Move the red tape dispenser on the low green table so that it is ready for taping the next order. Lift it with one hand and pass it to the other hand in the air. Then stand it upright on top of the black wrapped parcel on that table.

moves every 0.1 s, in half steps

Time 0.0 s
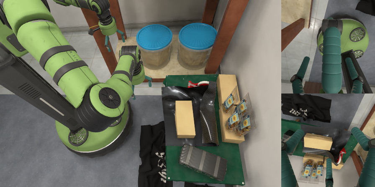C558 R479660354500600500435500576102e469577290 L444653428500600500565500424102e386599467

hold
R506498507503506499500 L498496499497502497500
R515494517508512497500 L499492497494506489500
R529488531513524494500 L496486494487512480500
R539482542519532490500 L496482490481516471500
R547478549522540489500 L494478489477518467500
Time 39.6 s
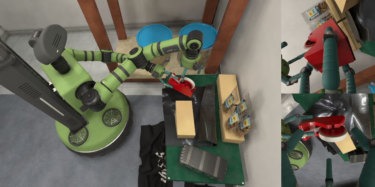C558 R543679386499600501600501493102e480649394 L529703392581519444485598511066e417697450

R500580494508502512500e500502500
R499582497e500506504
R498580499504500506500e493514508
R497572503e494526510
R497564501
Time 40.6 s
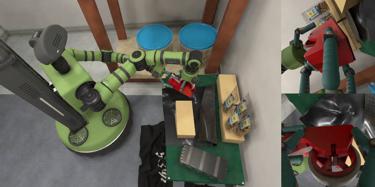C558 R543703385492600506599508492102e479655396 L529703392581519444485598511066e418697450

R500500500501500498490
hold
hold
hold
hold
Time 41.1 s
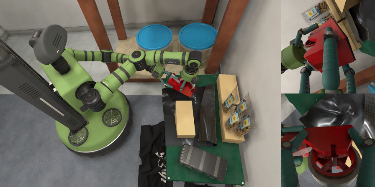C558 R543703385493600506599508492092e479655396 L529703392581519444485598511066e417697450

R500498500500500500464
hold
R498498499
hold
hold
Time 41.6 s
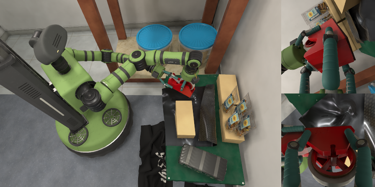C558 R543703385493600506599507493078e479655396 L528703392581519444485598511066e417697450

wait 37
L500498500500500500500
hold
hold
hold
L500498500499500497534
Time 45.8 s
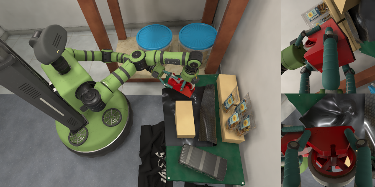C558 R543703385492600506599508492078e479655396 L528703392580520444484598511066e418696450

hold
L498504499500500500500
hold
hold
L491502507498498499500
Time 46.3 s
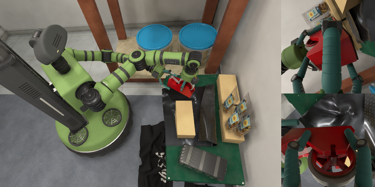C558 R543704385493600506599507492078e479656396 L528703392580519444485598511100e418696450

L479498515499498497500
L466498525
L452496533
R506494490 L450498534
R519492475 L451498532
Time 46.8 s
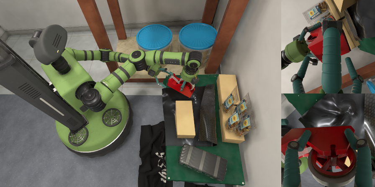C558 R543703385493600506599507492078e479656396 L522703396581518444486598510100e412700456

R532492448500498500500 L463498524
R536492422498496499500
R531494396498494499500
R521496377499494497500
R513498365499494497500
